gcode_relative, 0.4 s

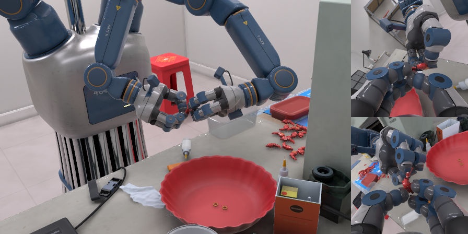R 480 31 131, 67 60 -43, 41 -79 -46, 0, tips 0 -13 108, 15 11 112, -15 8 110. L 523 44 149, -37 -92 -16, -63 37 -68, 0, tips 0 7 107, 16 -6 110, -16 -5 110. Camera 1147 -444 519, -74 51 -43, 59 80 -7

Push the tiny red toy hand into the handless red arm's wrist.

T2 G91 G1 X-2.4 Y-1.5 Z-1.2 A1.9 B0.8 C-2.0 S0.0
